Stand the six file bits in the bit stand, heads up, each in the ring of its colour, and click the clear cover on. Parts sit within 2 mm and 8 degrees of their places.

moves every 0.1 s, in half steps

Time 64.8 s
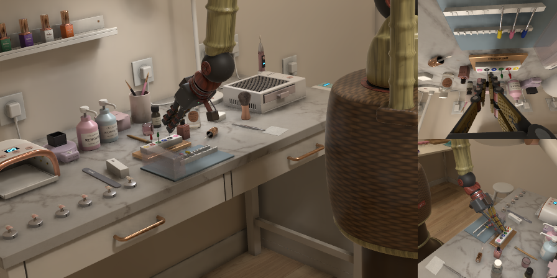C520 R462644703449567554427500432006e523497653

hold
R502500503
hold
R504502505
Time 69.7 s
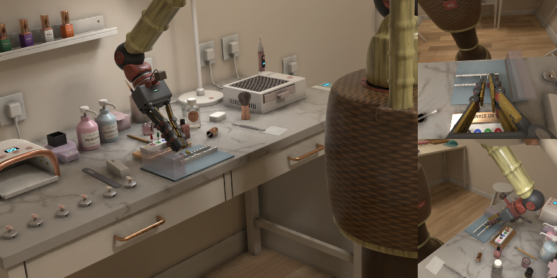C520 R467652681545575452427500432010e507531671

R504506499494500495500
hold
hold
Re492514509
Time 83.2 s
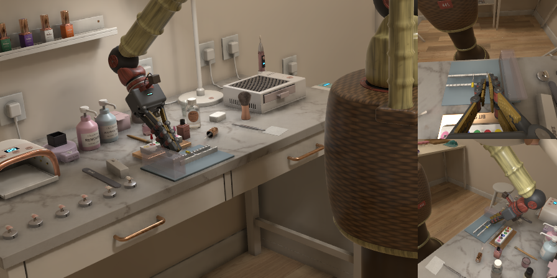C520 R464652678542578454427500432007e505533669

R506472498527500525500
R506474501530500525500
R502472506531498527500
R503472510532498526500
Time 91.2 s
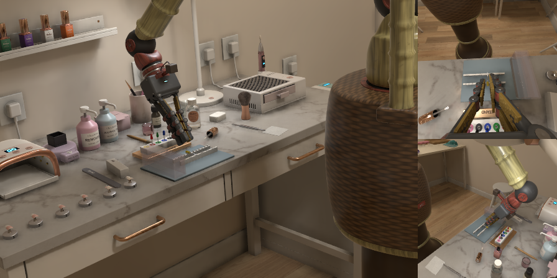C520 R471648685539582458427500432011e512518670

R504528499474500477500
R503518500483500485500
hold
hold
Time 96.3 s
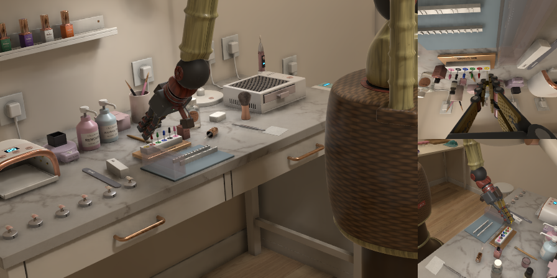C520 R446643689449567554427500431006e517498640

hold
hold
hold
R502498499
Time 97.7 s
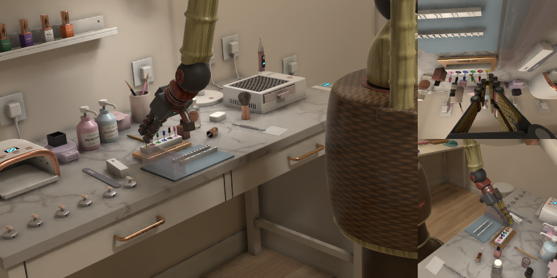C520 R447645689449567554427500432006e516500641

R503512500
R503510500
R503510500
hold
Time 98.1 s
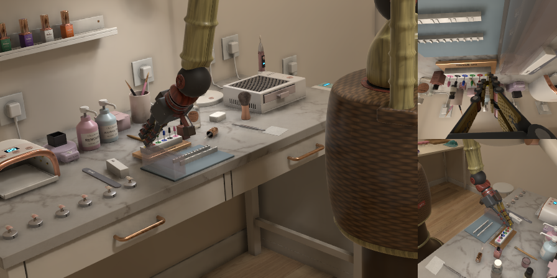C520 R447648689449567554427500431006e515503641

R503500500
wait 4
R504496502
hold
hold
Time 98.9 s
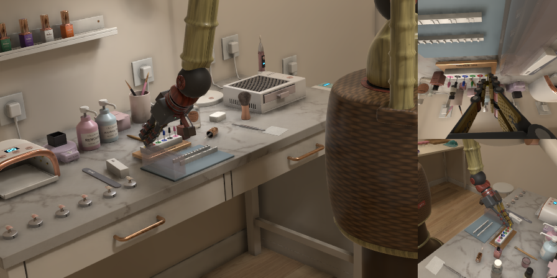C520 R447648689449567554427500431006e514503641

hold
R503496500500500500504
hold
hold
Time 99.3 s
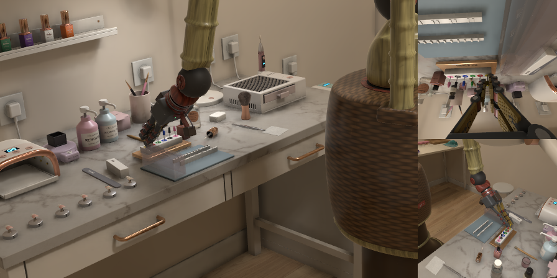C520 R447648689449567554427500431007e515503641

hold
R506490498
R511480491
R516462485
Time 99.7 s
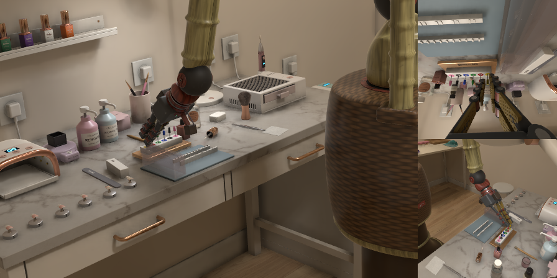C520 R448646688449567554427500431011e515502641

R521444481
R519432483
R515432486
R509448493
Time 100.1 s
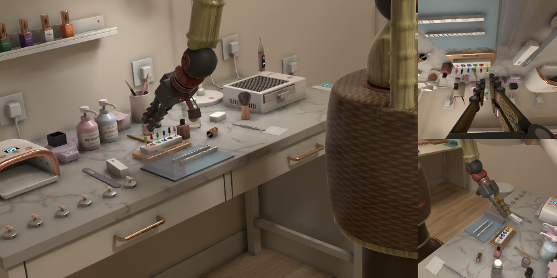C520 R451634684449567554427500431011e521491637

R506472498
hold
hold
hold
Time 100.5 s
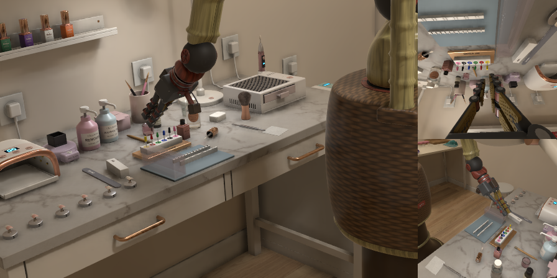C520 R451632684449567554427500431011e523488636

R512484470494500495540
R521478438487502490540
R525486415486502488540
R528516412489502489540
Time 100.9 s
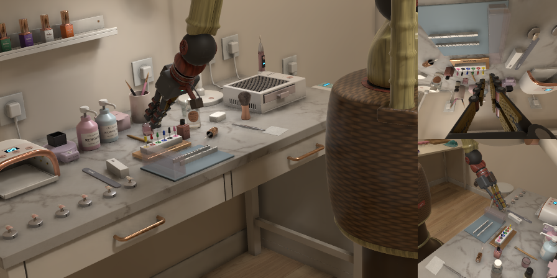C520 R455631672454574549427500432015e525483631

R522546424487500487540
R513558442485500487540
R506542468
hold
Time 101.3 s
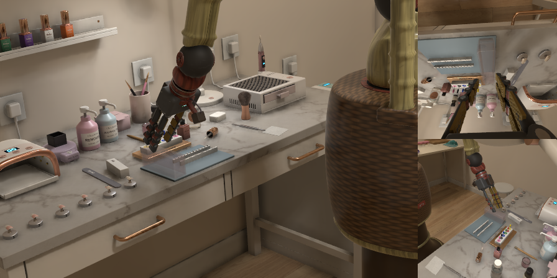C520 R457640662460580544426500432049e520486626

R504496499
hold
hold
hold
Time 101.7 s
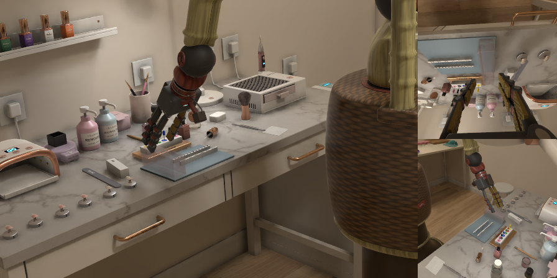C520 R457640662459580544427500432058e521486626

hold
R503498500
R504500499
R505512496
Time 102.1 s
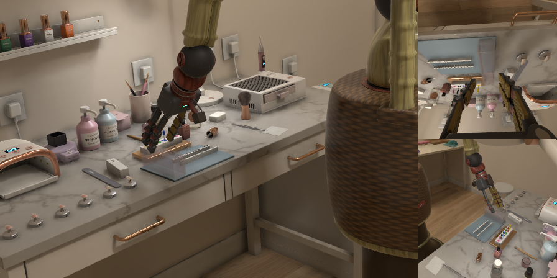C520 R457640662459580544426500432058e521486626

R505526494
R505536494
R504538495
R503540498
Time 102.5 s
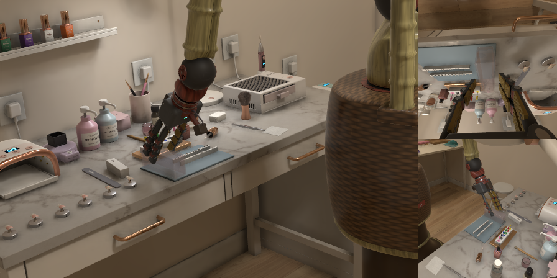C520 R457648661460580544426500432058e517492626

R504538499
R503522500
hold
hold
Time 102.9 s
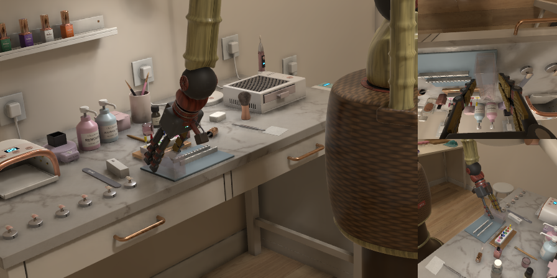C520 R458653661459580544426500432058e515497626

R504496502
hold
R501498502499500498474
hold
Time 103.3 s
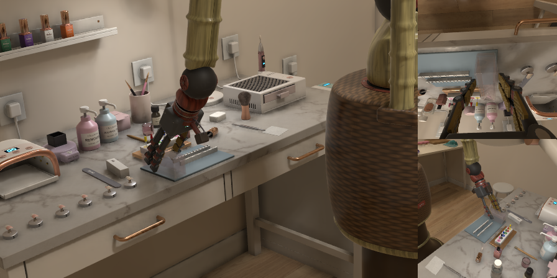C520 R458653661460581544426500432058e515497626

hold
hold
hold
hold
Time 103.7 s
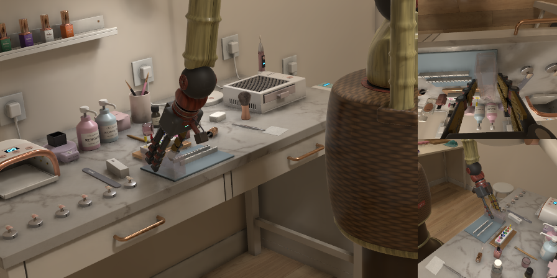C520 R458653661460581543426500432050e515497627

hold
hold
hold
hold
R503496500501500502492
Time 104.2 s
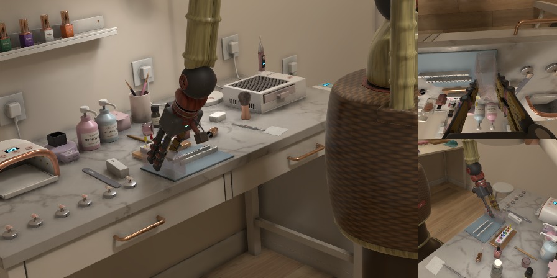C520 R458653661460581544426500432038e515497627

hold
hold
hold
hold
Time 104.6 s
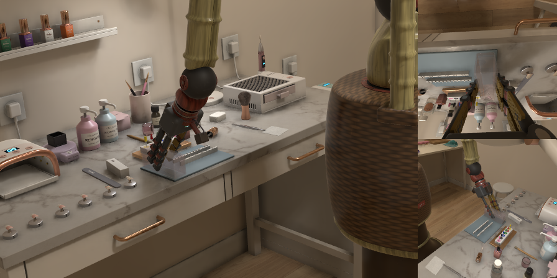C520 R458653661460580544426500432038e515497626

hold
hold
R501478502488496504500
R501460502476492508500
R502454506465494510500
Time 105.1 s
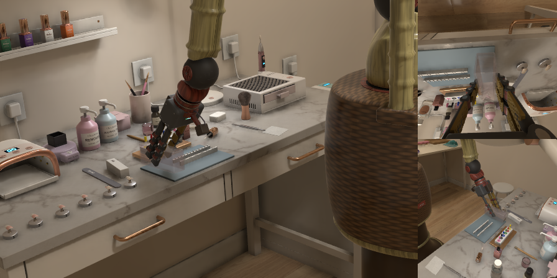C520 R457648661456583534429491430038e519493629

R503464508462500509500
R501468512462508507500
R501468514467514503500
R501464524473524498500
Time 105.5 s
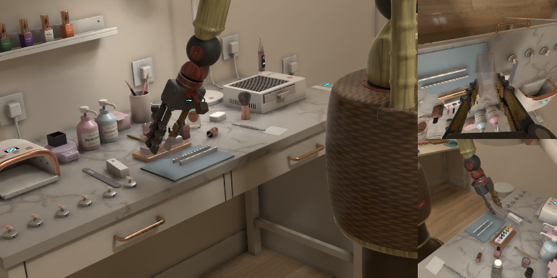C520 R457643663454587516426472439038e531488637

R500462533478530494500
R499464538481536492500
R497468542483536491500
R496470546483536491500
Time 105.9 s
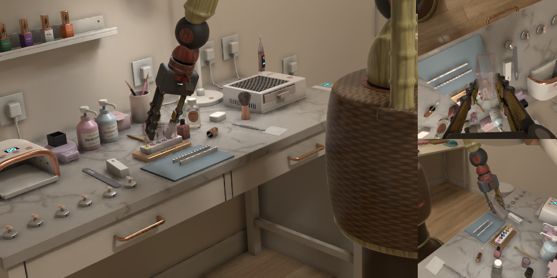C520 R457637671463592515412471463038e533484640

R496472551485536491500
R499480551490538490500
R499484551496538488500
R498488547502536486500
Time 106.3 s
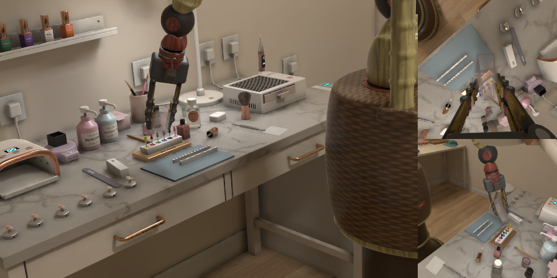C520 R456633681474595516404476489038e532484643

R499490544506536485500
R499494541511536484500
R499494538515534483500
R499498534517532482500
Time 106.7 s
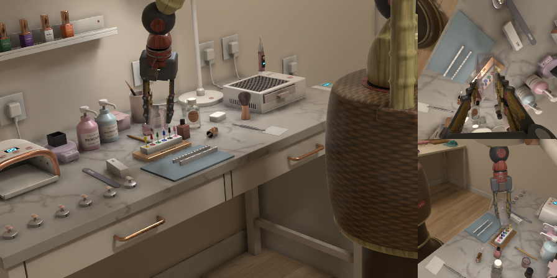C520 R455632689491596528401487511038e529488643

R498498530518532484500
R499500528519530483500
R500500526519530483500
R500502523521530484500
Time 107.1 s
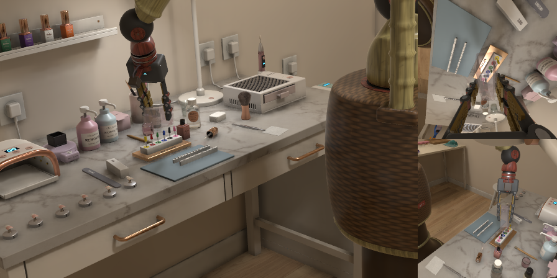C520 R454633695509592539405496532038e521496642

R500504520521530484500
R502506519521530484500
R501506517519530485500
R501508517517532489500
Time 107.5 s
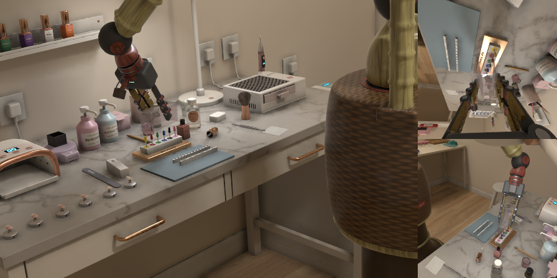C520 R454635699528584547414500551038e512507642

R501508514514534492500
R502508509508538494500
R501508504503538498500
R502506503502528499500
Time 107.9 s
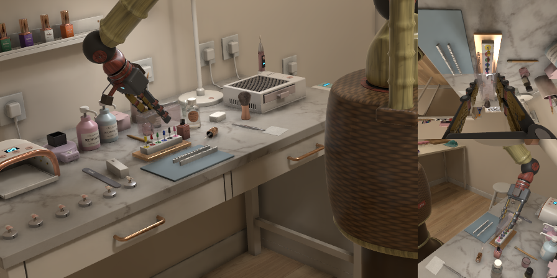C520 R453637700542580542430500571038e506518644

R504500502
hold
hold
hold
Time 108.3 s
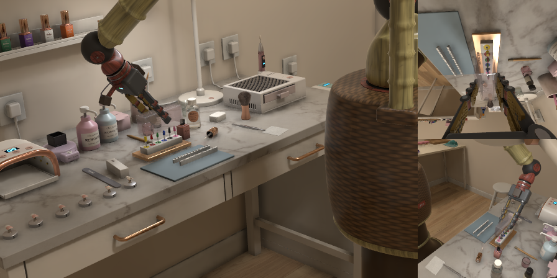C520 R454637700544580541432500573038e505520645

R498510501
R497524502
R501532502
R503526500
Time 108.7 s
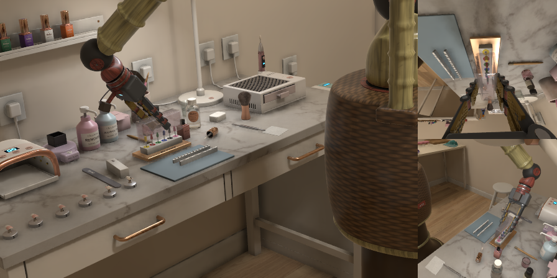C520 R453642701544580541432500573038e504524646

R503518500
R503512500
R503506500
hold
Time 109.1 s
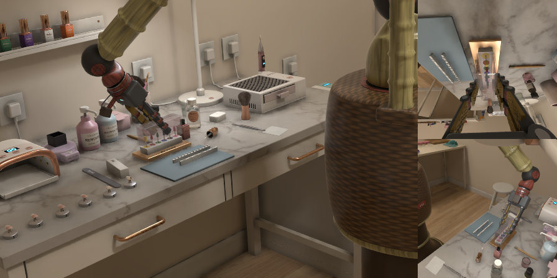C520 R453645701544580541432500573038e503526646

hold
hold
R503500500500502500500
R502504499
R502510499
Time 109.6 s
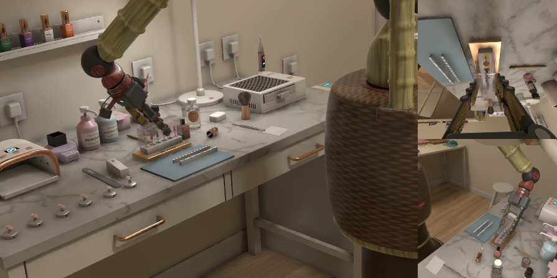C520 R453646700544580540432500574038e503527646

R502512499
R503514500
R503516500
R504518499
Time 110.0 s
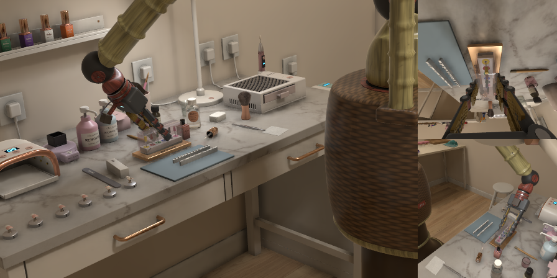C520 R453650700544580540432500574038e502530646

R504516499
R503514500
R503518500
R503520500
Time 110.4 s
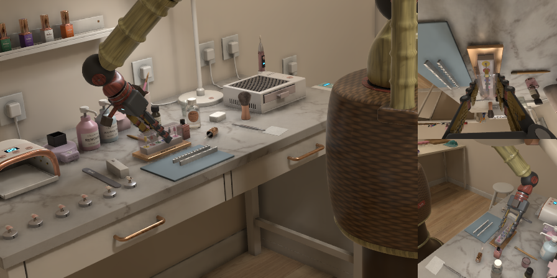C520 R453651700544580541432500574038e501532646

R503518500498500501500
hold
hold
R503504500
R503494500
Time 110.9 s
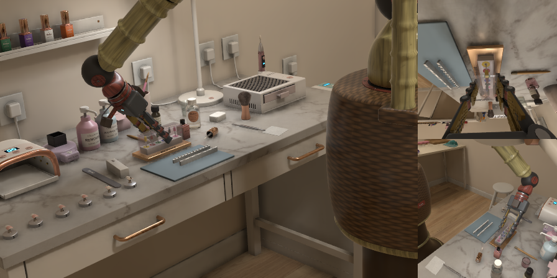C520 R453651700545579541432500574038e501533646

R503492500
hold
hold
R503492500498500504520
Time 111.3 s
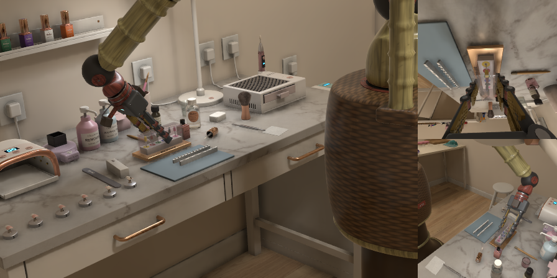C520 R453651700544580541432500574038e502531646

hold
R503492500498500501500
hold
hold
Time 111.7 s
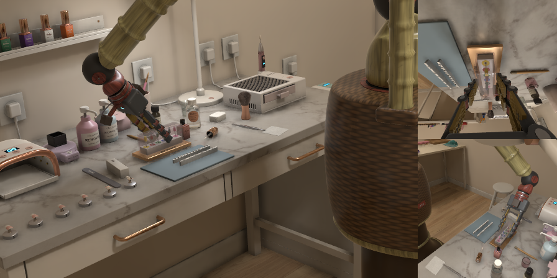C520 R453650701544580540432500574050e502530646

hold
hold
hold
R502480499
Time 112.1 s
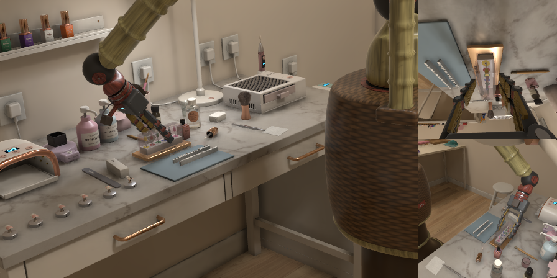C520 R453651701544580540432500574058e502530646

R499454496
R494428492
R493422491
R489424489
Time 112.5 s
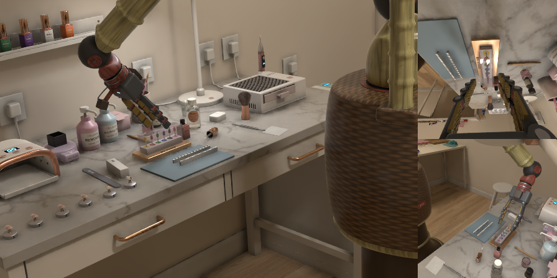C520 R452638699543580540432500573058e504523645

R487426487
R485424487
R485426484
R487440487
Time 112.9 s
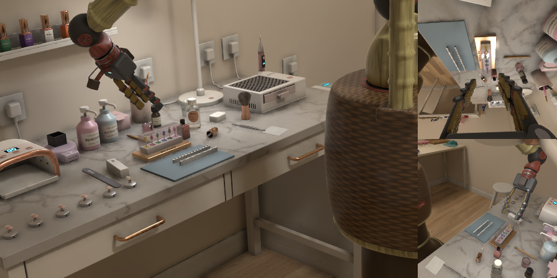C520 R448624696543581540432500573058e505515642

R497468492
hold
hold
hold
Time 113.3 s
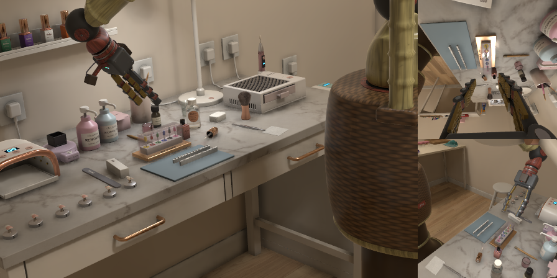C520 R447622695544580540432500574058e505513642

hold
hold
R503496500
hold
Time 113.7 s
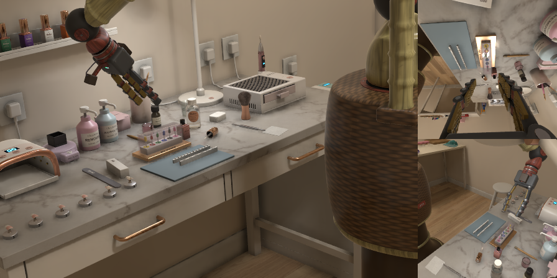C520 R447622695544580540432500574058e505513642

hold
hold
hold
hold
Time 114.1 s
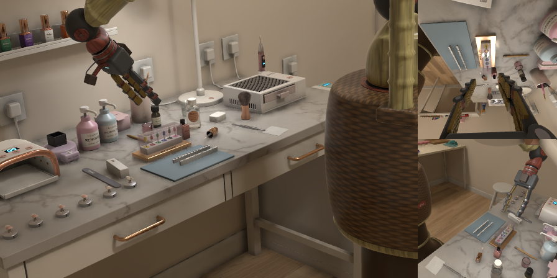C520 R447622695544580540432500574058e505514642

done
